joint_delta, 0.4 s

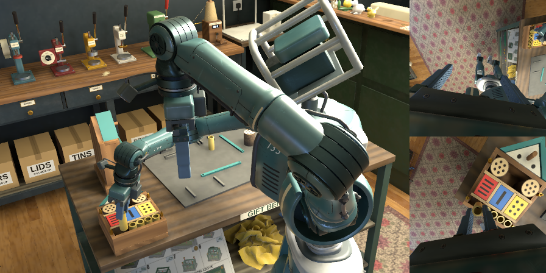R joints 66 29 -65 94 -125 100 77, 526 -142 136, 22 -9 -97, -36 -93 1, 22. L joints 163 41 -119 92 -38 112 -133, 327 228 535, 0 0 -100, 0 -100 0, 110. Torso joints 489. Base. Camera 319 911 935, -4 -88 -48, -100 8 -5

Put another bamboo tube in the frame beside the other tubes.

R485504492497488480498478
